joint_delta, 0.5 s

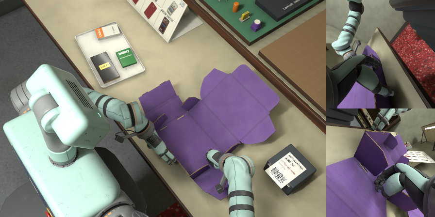R joints 42 48 -51 99 98 -62 -35, 446 -112 14, 17 4 -98, -3 100 4, 0, tips 9 32 101, 19 41 103, 3 49 105. L joints 26 30 -48 131 60 -87 15, 310 9 52, 22 -3 -98, -18 98 -7, 70, tips 13 1 104, 18 -80 105, 2 -83 105. Torso joints 295. Base. Camera -35 -471 1312, 31 42 -85, 81 -59 0

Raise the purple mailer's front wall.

R539515501505553463539528t503486503i500517502m500507500 L508500514525522457513511t500510499i500492499m501489500 B500500500
